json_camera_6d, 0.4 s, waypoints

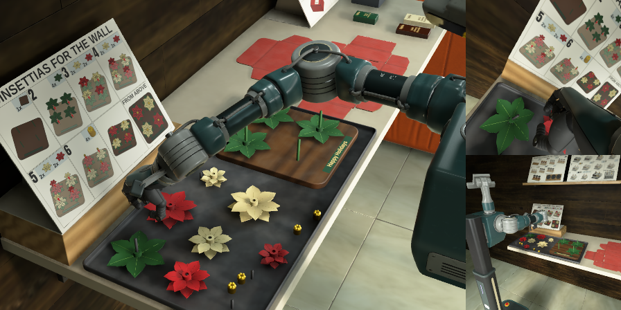R -179 121 1289, 1 80 60, -78 -38 51, 14, tips 17 26 107, 17 67 108, 6 44 74, -10 40 66, -21 39 59. Base. Camera 955, -1 -80 -60
{"arm": {"position": [-0.179, 0.121, 1.289], "rotation": [-0.630, 0.473, -0.616, -0.777, -0.376, 0.506], "gripper": 0.014, "thumb": [0.017, 0.026, 0.107], "index": [0.017, 0.067, 0.108], "middle": [0.006, 0.044, 0.074], "ring": [-0.010, 0.040, 0.066], "little": [-0.021, 0.039, 0.059]}, "base": [0.000, 0.000, 0.000]}

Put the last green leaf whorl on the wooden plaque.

{"arm": {"position": [-0.200, 0.188, 1.297], "rotation": [-0.467, 0.536, -0.703, -0.884, -0.278, 0.376], "gripper": 0.014, "thumb": [0.017, 0.026, 0.107], "index": [0.017, 0.067, 0.108], "middle": [0.006, 0.044, 0.074], "ring": [-0.010, 0.040, 0.065], "little": [-0.021, 0.039, 0.059]}, "base": [0.000, 0.000, 0.000]}
